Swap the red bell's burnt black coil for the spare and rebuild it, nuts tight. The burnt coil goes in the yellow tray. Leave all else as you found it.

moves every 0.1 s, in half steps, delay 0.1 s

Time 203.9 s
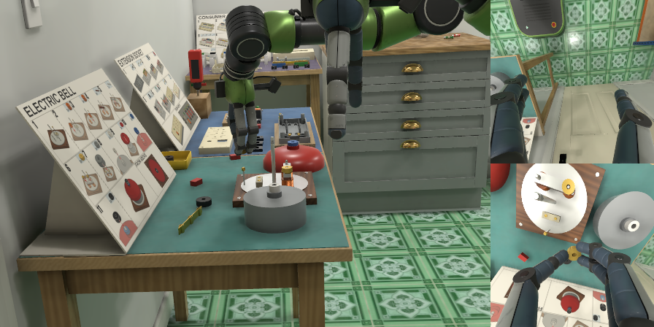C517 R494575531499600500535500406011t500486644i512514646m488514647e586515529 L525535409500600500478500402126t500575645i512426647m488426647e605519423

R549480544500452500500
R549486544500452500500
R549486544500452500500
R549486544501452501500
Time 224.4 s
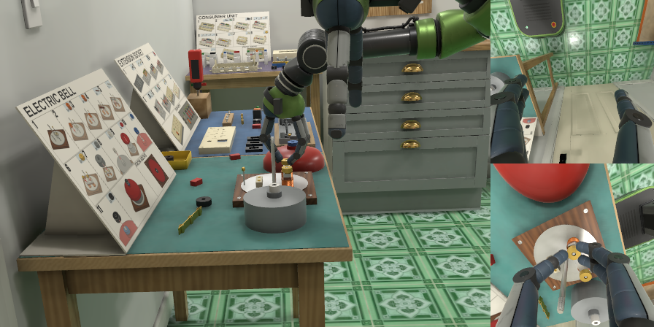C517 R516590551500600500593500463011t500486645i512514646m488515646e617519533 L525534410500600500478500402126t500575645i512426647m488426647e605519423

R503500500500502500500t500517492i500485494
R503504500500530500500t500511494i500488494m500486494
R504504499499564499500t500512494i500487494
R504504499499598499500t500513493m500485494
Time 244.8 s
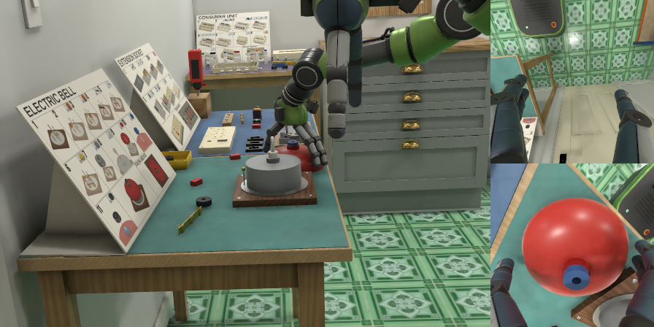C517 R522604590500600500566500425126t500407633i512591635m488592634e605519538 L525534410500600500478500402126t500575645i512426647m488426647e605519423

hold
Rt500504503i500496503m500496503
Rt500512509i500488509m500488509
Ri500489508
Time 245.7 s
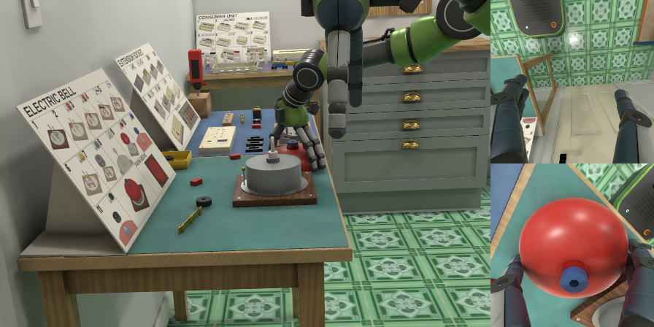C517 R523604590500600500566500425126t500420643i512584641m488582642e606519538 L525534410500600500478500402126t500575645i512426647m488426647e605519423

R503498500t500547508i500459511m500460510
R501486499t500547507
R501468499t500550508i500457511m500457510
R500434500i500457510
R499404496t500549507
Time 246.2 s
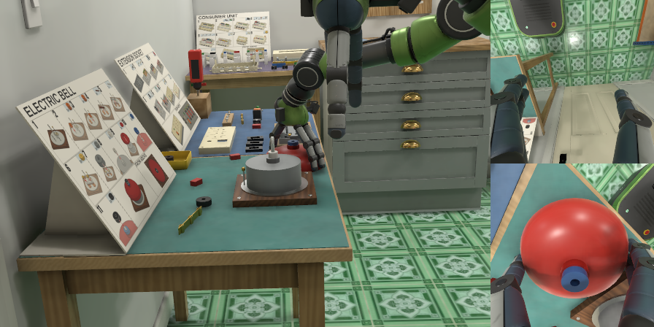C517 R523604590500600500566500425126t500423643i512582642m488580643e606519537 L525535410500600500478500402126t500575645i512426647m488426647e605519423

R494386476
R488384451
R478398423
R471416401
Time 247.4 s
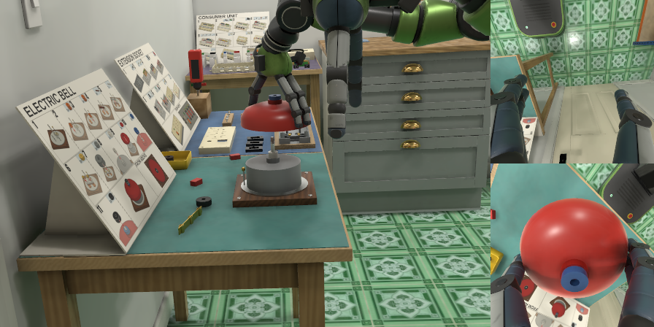C517 R512568554500600501566501425126t500422643i512581642m488580643e609519534 L525534410500600500478500402126t500575645i512426647m488426647e605519423

R495578477
R500566494
R501538499
R503516500
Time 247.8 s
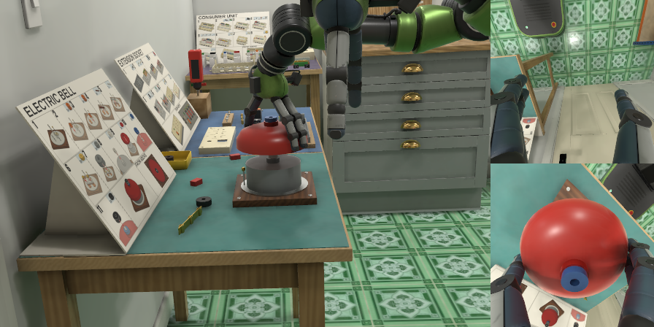C517 R509578545500600501566500425126t500422643i512581642m488580643e607519533 L525535409500600500478500402126t500575645i512426647m488426647e605519423

hold
hold
hold
R503506500
R503514500499500501500
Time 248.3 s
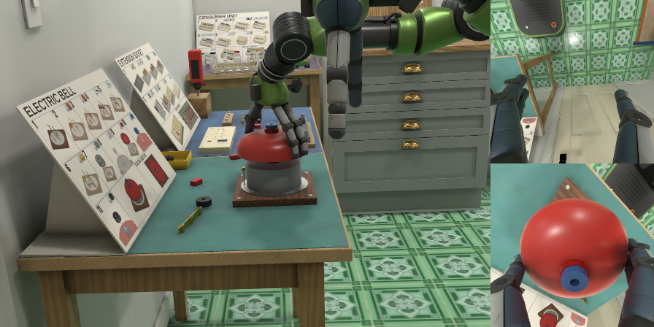C517 R509582545500600500566500425126t500422643i512581642m488580643e607519533 L525534410500600500478500402126t500575645i512426647m488426647e605519423

R503518500
R503518500
hold
R501504499
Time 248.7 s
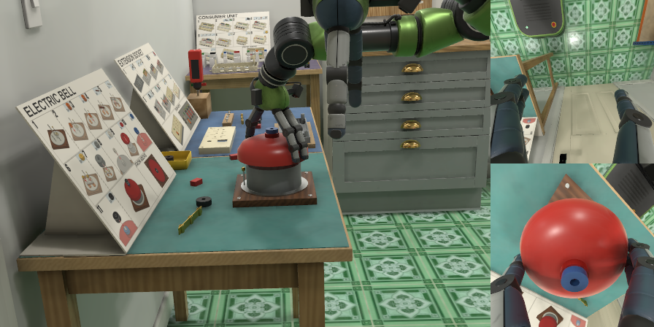C517 R509585545500600500566500425126t500422643i512581642m488580643e607519533 L525534410500600500478500402126t500575645i512426647m488426647e605519423

hold
hold
hold
R503502500
R503508500
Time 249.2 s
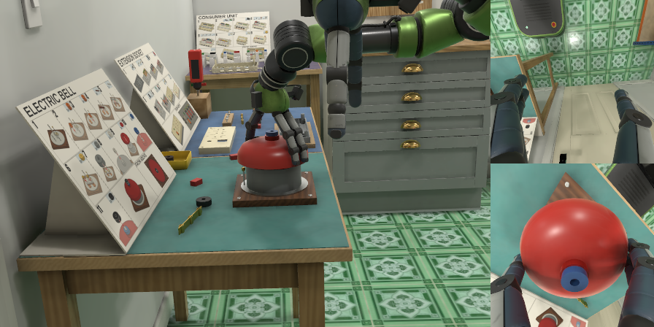C517 R509585545500600500566500425126t500422643i512581642m488580643e607519533 L525534410500600500478500402126t500575645i512426647m488426647e605519423

R503512500
R500512500
R500508500
hold
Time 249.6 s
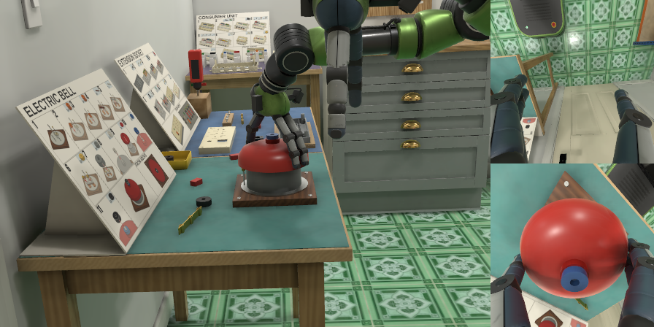C517 R509587545500600500566500425126t500422643i512581642m488580643e607519533 L525534410500600500478500402126t500575645i512426647m488426647e605519423

Rt500548508i500456510m500457510
hold
hold
R503506500
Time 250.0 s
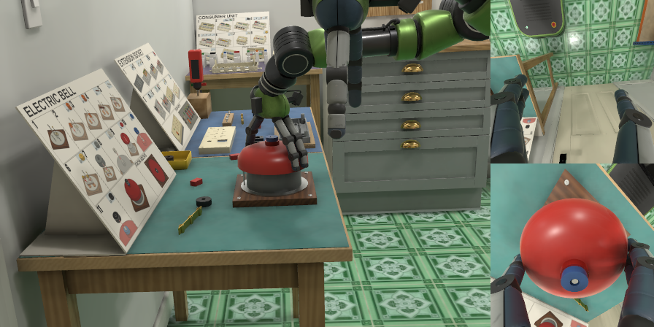C517 R509588545500600500566500425126t500422643i512581643m488580644e606519533 L525534410500600500478500402126t500575645i512426647m488426647e605519423

R503514500
R503520500
R501518499
R501512499
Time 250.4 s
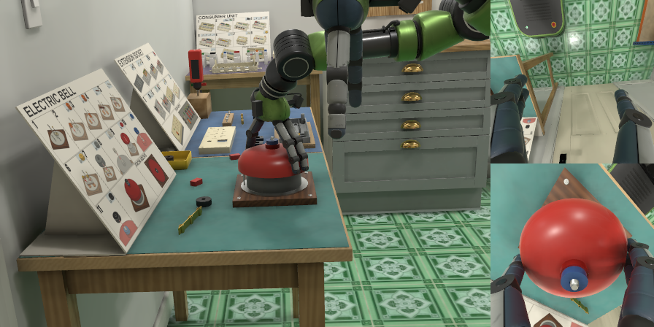C517 R509590545500600500566500425126t500422643i512581643m488579644e606519533 L525534410500600500478500402126t500575645i512426647m488426647e605519423

hold
hold
hold
hold
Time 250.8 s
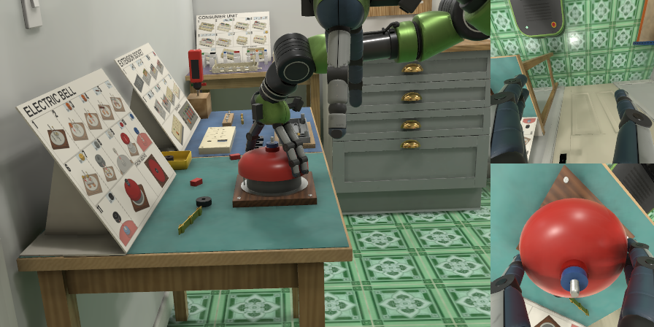C517 R509592545499600500566500425126t500422643i512581643m488579644e606519533 L525534410500600500478500402126t500575645i512426647m488426647e605519423

R503504500t500524507i500479507m500479507
Rt500499500i500500501m500500501
Rt500498499i500501499m500501499
R503504500t500498498i500502498m500502498
Rt500498498i500503498m500502498
Rt500492495i500507495m500509494
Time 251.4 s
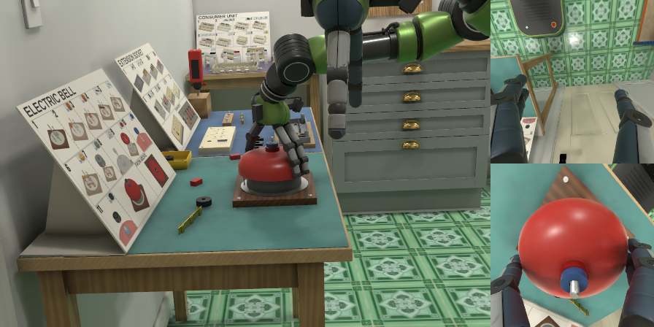C517 R509592545499600500566500425126t500418641i512583641m488582642e606519533 L525535409500600500478500402126t500575645i512426647m488426647e605519423

Rt500487491i500510492m500512491
Rt500490493i500507494m500509493
Rt500495496i500504497m500504496
Rm500500499
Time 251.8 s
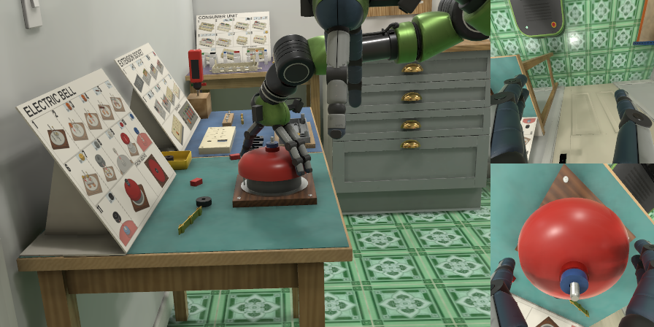C517 R509592545500600500566500425126t500407634i512592635m488592635e606519533 L525534410500600500478500402126t500575645i512426647m488426647e605519423

R501494499
R500484500i500499500
R500470500m500501500
R501456501
R503450500
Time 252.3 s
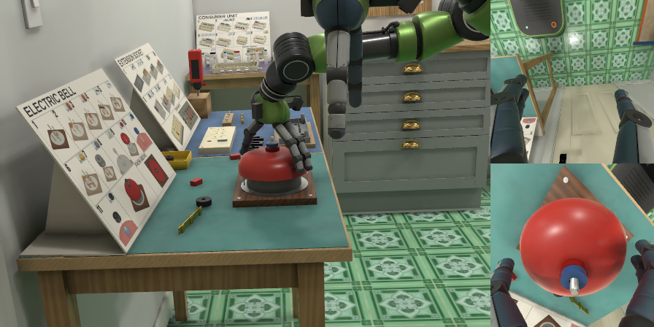C517 R509591545500600500566500425126t500407633i512592635m488591635e606519533 L525534410500600500478500402126t500575645i512426647m488426647e605519423

R503454500i500501500
R503466500
hold
hold
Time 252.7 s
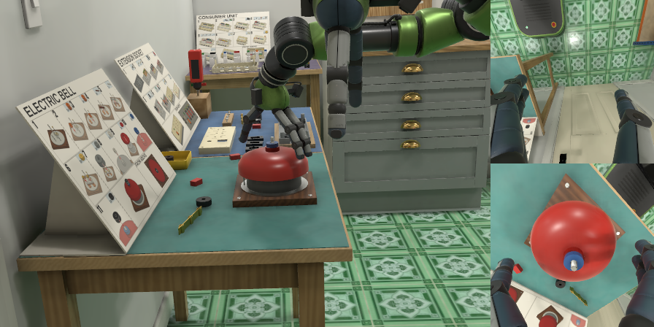C517 R509583545499600500566500425126t500407633i512592635m488592635e607519533 L525534410500600500478500402126t500575645i512426647m488426647e605519423

hold
hold
R499484499t500508507i500492506m500492506
R493472495500498500500t500512509i500489508m500489508
R468464486500494500500i500487509m500487509
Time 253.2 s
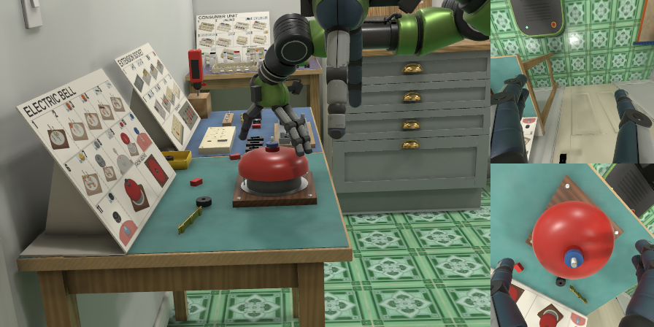C517 R509582545500600500566500425126t500408634i512591636m488591636e607519533 L525534410500600500478500402126t500575645i512426647m488426647e605519423

R442470475500490500500t500514507i500487508m500487508
R414482463500488500500t500514504i500487505m500487505
R394496453500486500500t500512503i500486503m500486503
R385504449500484500500t500510501i500488501m500488501
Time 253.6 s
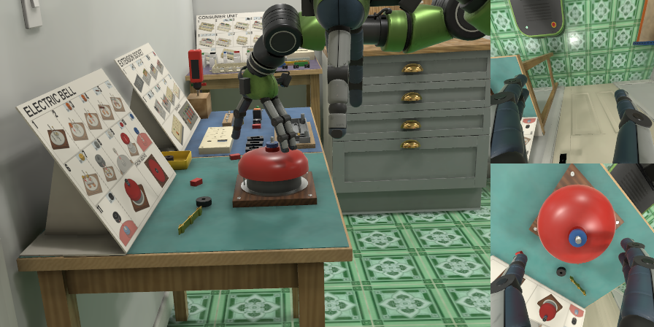C517 R502578542500600500569500428126t500424644i512576645m488576645e600518533 L525534410500600500478500402126t500575645i512426647m488426647e605519423

R382510448500484500500t500513500i500487500m500487500
R390526452500484500500t500513500i500488500m500488500
R403546456499486501500t500512500i500488500m500488500
R431572469499490501500t500512500i500488500m500488500
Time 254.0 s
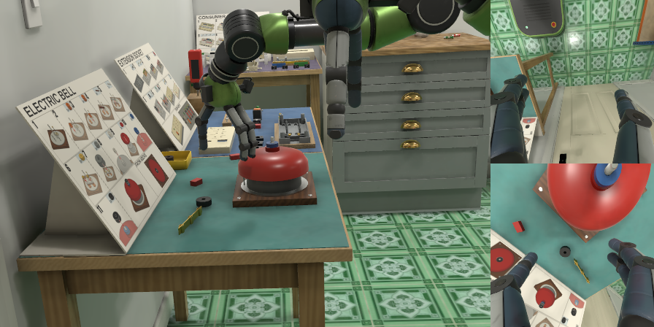C517 R482579534501600500575500434103t500440645i512560647m488560647e581514530 L525535410500600500478500402126t500575645i512426647m488426647e605519423

R460586483t500513500i500488500m500488500
R485582492t500512500i500488500m500488500
R499564499500498503500t500512500i500488500m500488500
R504538499t500512500i500488500m500488500
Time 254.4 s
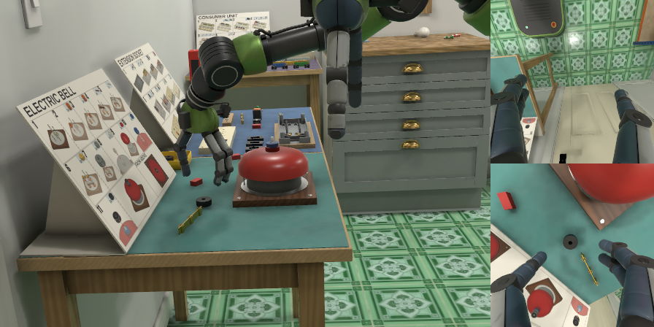C517 R473590530501600500578499437078t500452645i512548647m488548647e568507528 L525535409500600500478500402126t500575645i512426647m488426647e606519423

R504518499t500512500i500488500m500488500
Rt500505500i500496500m500496500
Rt500518496i500486498m500486498
Rt500503500i500498500m500498500
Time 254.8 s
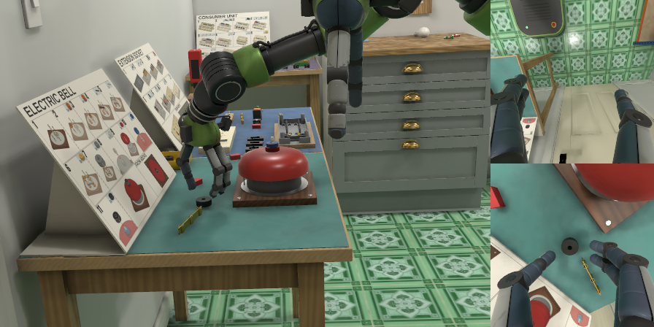C517 R473597529500600500578500438050t500467645i512533647m488533647e566506528 L525534410500600500478500402126t500575645i512426647m488426647e606519423

Rt500516496i500487498m500487498
R500504503t500494502i500502501m500502501
R495516507
R494526508
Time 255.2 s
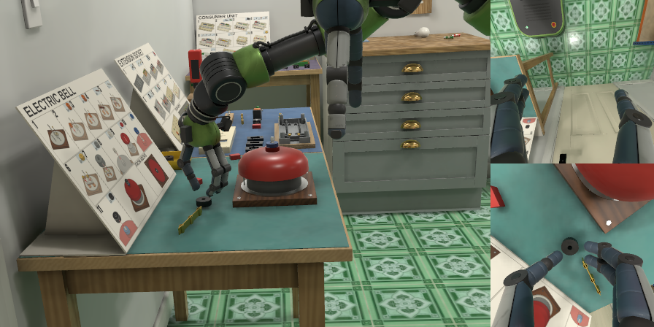C517 R473597529500600500578500438031t500477643i512526646m488526646e566506528 L525535409500600500478500402126t500575645i512426647m488426647e605519423

R494536505
R497532503
hold
hold
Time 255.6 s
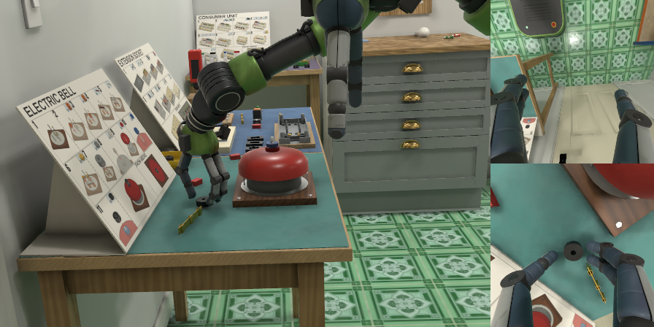C517 R472602530500600500578500438043t500469646i512529647m488529647e560502528 L525534410500600500478500402126t500575645i512426647m488426647e605519423

hold
hold
hold
Rt500505500i500496500m500496500
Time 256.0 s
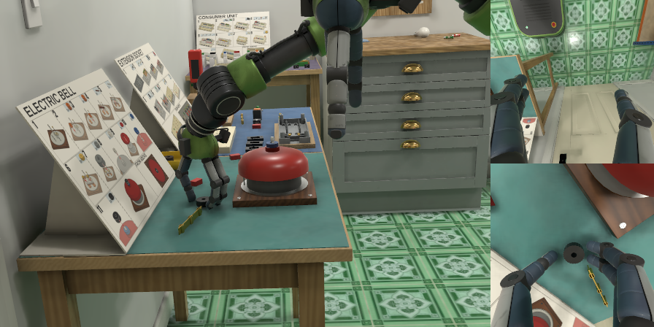C517 R472603530500600500578500438043t500469646i512529647m488529647e559502527 L525534409500600500478500402126t500575645i512426647m488426647e606519423

Rt500512500i500488500m500488500
Rt500512500i500488500m500488500
Rt500503500i500499500m500499500
Rt500505498i500496499m500496499
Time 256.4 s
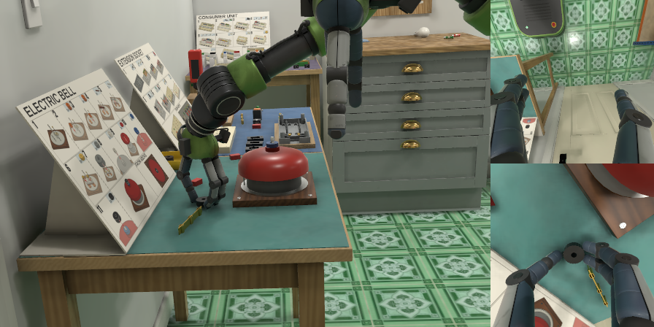C517 R472603530500600500578500438031t500476646i512524647m488524647e559502527 L525535409500600500478500402126t500575645i512426647m488426647e605519423

Rt500511496i500492497m500492497
Rt500517493i500486495m500486495
Rt500515494
Rm500487496
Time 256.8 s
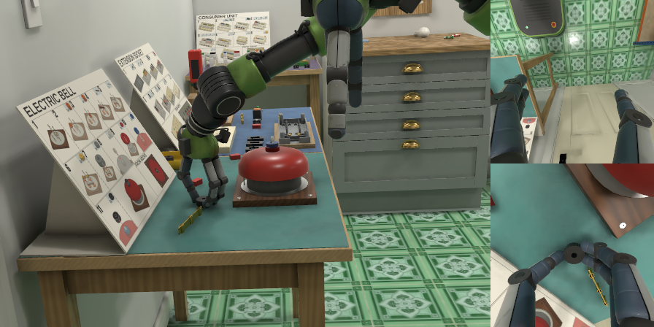C517 R472603530500600500578500438023t500480645i512520646m488520646e559502527 L525534409500600500478500402126t500575645i512426647m488426647e605519423

hold
R503496500
R501482501t500514495
R504462502501500499500
R513432505
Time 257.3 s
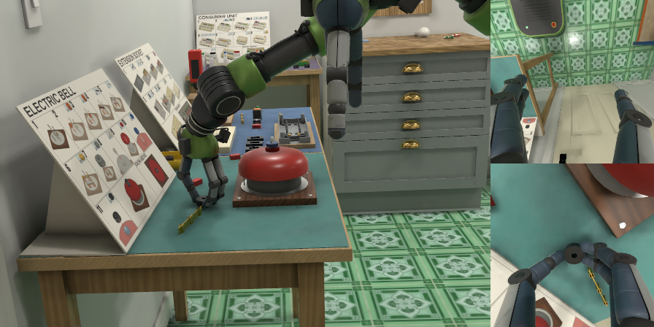C517 R472603530500600500578500438022t500481644i512520646m488520646e559502527 L525534409500600500478500402126t500575645i512426647m488426647e606519423

R528408510
R553396519500498500500
R579398530
R600408538500496500500
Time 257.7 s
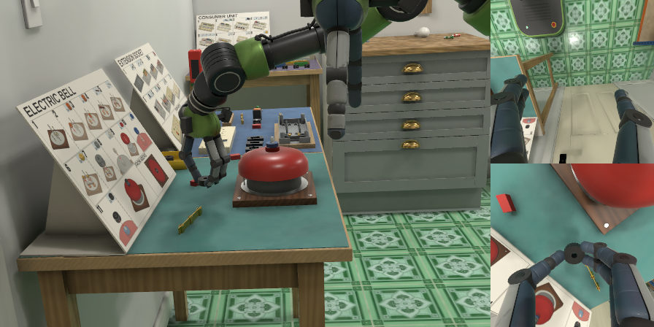C517 R475591532500600500578500438022t500481644i512520646m488520646e571509529 L525535409500600500478500402126t500575645i512426647m488426647e606519423

R610414543
R614418544499496499500
R614422544500496497500
R610436543500496497500
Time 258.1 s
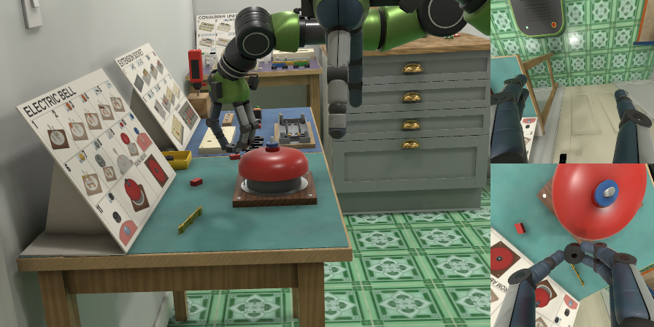C517 R491576538499600500580501439022t500481644i512520646m488520646e592517532 L525534410500600500478500402126t500575645i512426647m488426647e605519423

R602456540501496499500
R574490530
R543516517
R518524508
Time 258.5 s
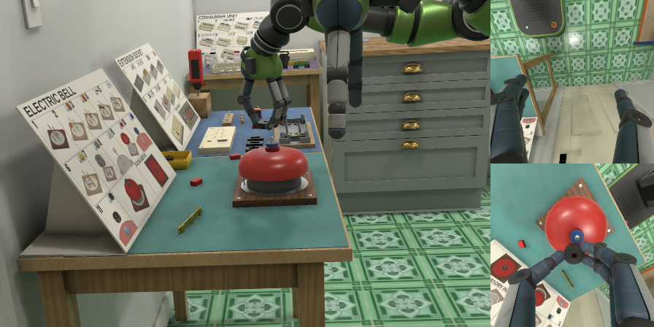C517 R507568544500600500581500441022t500481644i512520646m488520646e608519533 L525534410500600500478500402126t500575645i512426647m488426647e605519423

hold
hold
hold
hold
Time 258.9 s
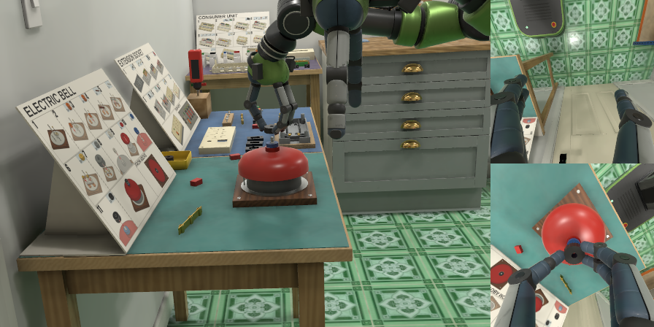C517 R509571545500600500581500441022t500481644i512520646m488520646e610519533 L525534410500600500478500402126t500575645i512426647m488426647e605519423

hold
R504506499500498500500
R503514500
R503520500
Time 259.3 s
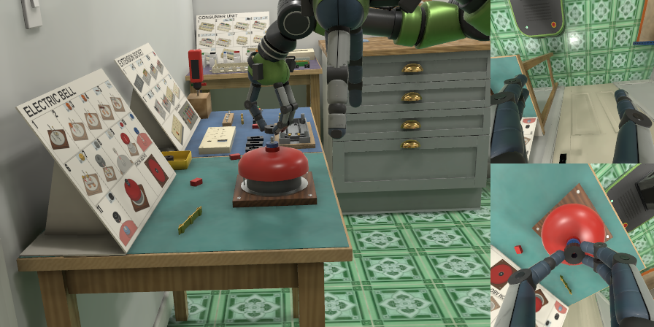C517 R509571545500600501581500441022t500481644i512520646m488520646e610519533 L525534410500600500478500402126t500575645i512426647m488426647e605519423

R503518500
R501512499
hold
R503502500
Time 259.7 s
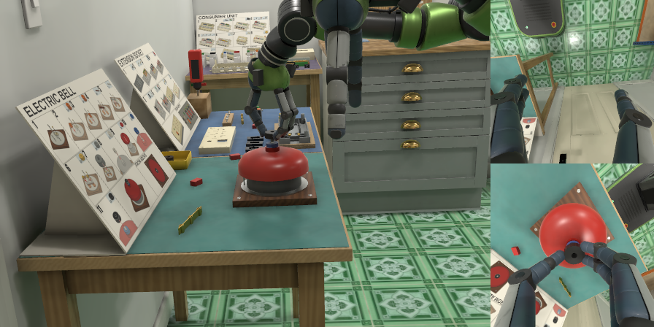C517 R509574545500600500582500442022t500481644i512520646m488520646e610519533 L525535410500600500478500402126t500575645i512426647m488426647e605519423

hold
hold
R503500500499540501500
R506500500497580500500t500509498i500492498m500490497
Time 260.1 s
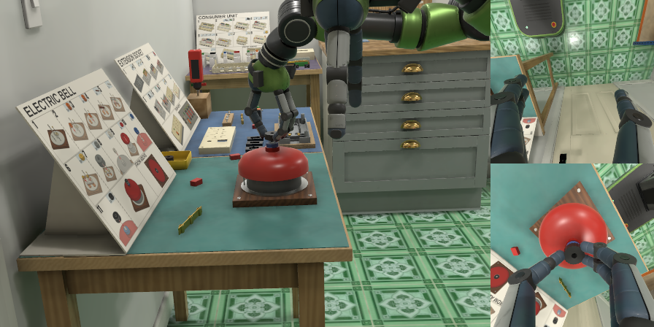C517 R509575545500600500581500442022t500481644i512520646m488520646e610519533 L525534410500600500478500402126t500575645i512426647m488426647e605519423

R506500500500614500500
R504500502500626500500t500511497i500491498m500490497
R503500500501630499500t500511496i500494498m500491497
R503500500501622499500t500512496i500493498m500490497
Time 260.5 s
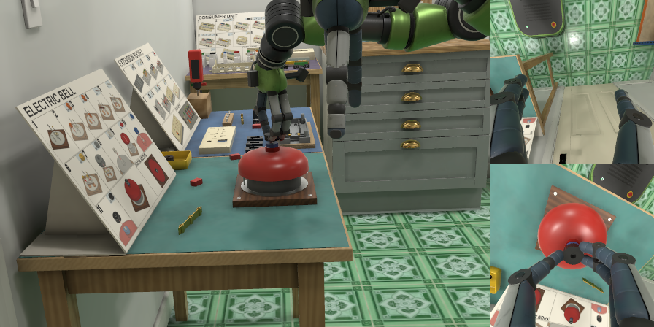C517 R509575545500600499543499410022t500479645i512518646m488520646e604519533 L525534410500600500478500402126t500575645i512426647m488426647e605519423

R503498500501590499500t500511496i500494498m500491497
Rt500512496i500493498m500490497
Rt500510496i500494498m500491497
hold
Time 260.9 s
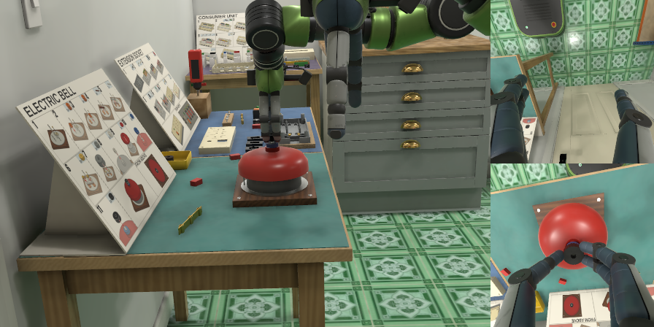C517 R510575545500600500488500401022t500480645i512519646m488520646e594517532 L525535410500600500478500402126t500575645i512426647m488426647e605519423

hold
Rt500510497
Rt500505499i500497499m500495499
Rt500500501i500499500m500499500
Rt500499500i500502500m500502500
R503500500t500498500i500503500m500503500
Rt500497499i500504500m500504500
Rt500492500i500508500m500508500
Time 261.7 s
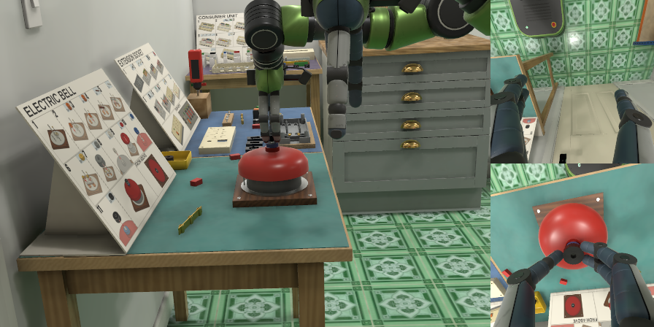C517 R510575545500600500487500401027t500478645i512521646m488522647e594517532 L525534409500600500478500402126t500575645i512426647m488426647e605519423

Rt500484500i500516500m500515500
Rt500477500i500523500m500522500
Rt500478500i500523500m500522500
hold
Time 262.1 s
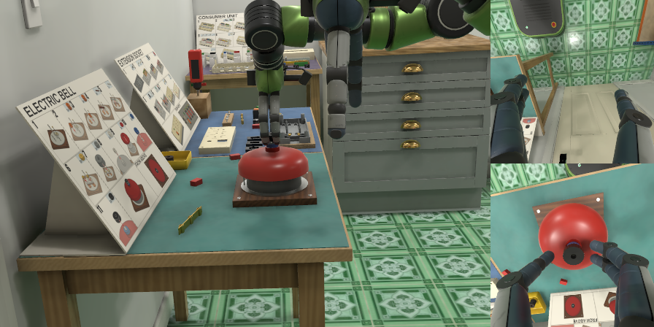C517 R510575545500600500487500401062t500460646i512538647m488539647e594517532 L525534410500600500478500402126t500575645i512426647m488426647e605519423

Rt500492500
hold
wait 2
R507498493
R518496481497500500500
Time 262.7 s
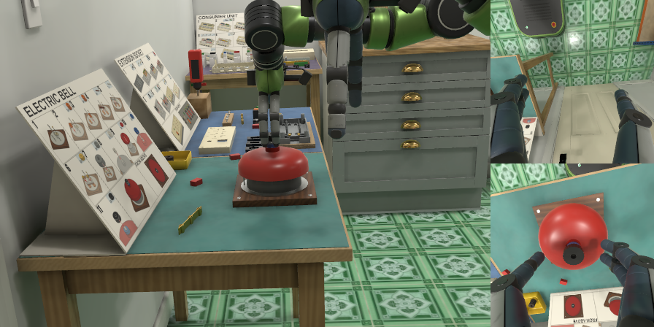C517 R510575545500600500487500401084t500448646i512550646m488550647e594517532 L525534410500600500478500402126t500575645i512426647m488426647e605519423

R527494459493500501500
R532494438489500502500
R528494428489500502500
R516494431489500502500
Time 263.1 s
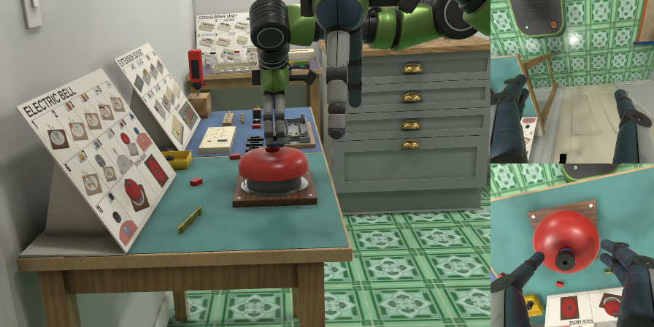C517 R513575540500600497487497401085t500448646i512550646m488550647e597518532 L525534410500600500478500402126t500575645i512426647m488426647e605519423

R497496440
R478498447494500500500
R458498463
R441498486
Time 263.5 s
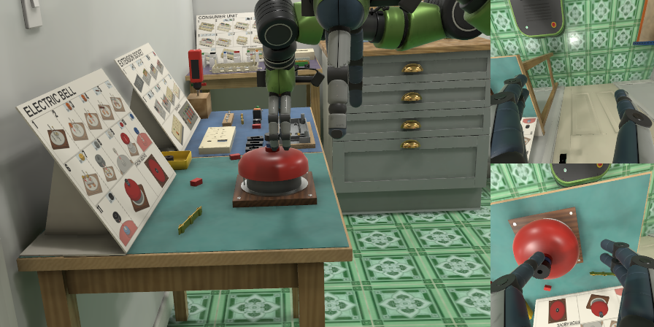C517 R513574529499600492487492401085t500448646i512550646m488550647e597518531 L525534409500600500478500402126t500575645i512426647m488426647e605519423

R437498514
R443498542
R469500558t500495499
R502500564t500494499
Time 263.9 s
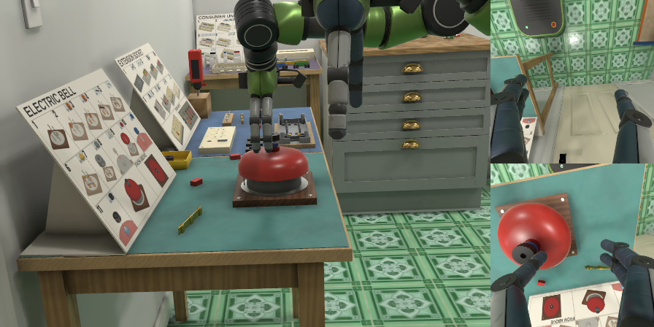C517 R505574528499600492487492401080t500453646i512550646m488550647e588516529 L525535409500600500478500402126t500575645i512426647m488426647e605519423

R538500550t500493499
R566500524t500493500
R574500492t500495500
R565500462
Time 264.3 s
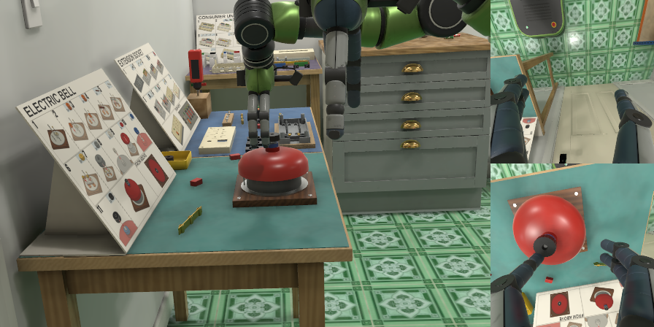C517 R506574536499600491488491401087t500446645i512550646m488550647e591517531 L525535410500600500478500402126t500575645i512426647m488426647e606519423

R536500445t500503500
R500500441t500504500
R466500458t500505501
R441500483
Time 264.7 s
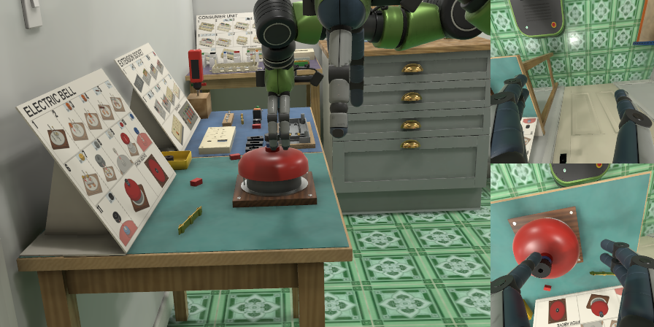C517 R513574530499600492487492401088t500445645i512550646m488550647e597518531 L525534410500600500478500402126t500575645i512426647m488426647e605519423

R434498514t500503501
R443500544
R471500560t500497499
R504500564t500495499
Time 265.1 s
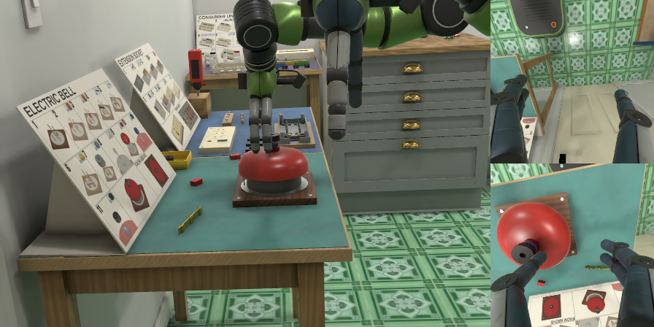C517 R504574528499600492487492401080t500453646i512550646m488550647e588516529 L525535409500600500478500402126t500575645i512426647m488426647e605519423

R538500547t500495499
R566498521
R573500490t500496500
R564500460
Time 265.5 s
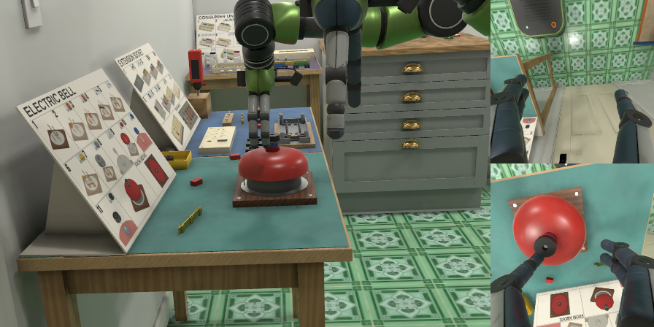C517 R506574537499600491488491401087t500446645i512550646m488550647e591517531 L525535410500600500478500402126t500575645i512426647m488426647e606519423

R535500443t500504500
R500500441t500506500
R466500458t500505500
R441500483t500504501
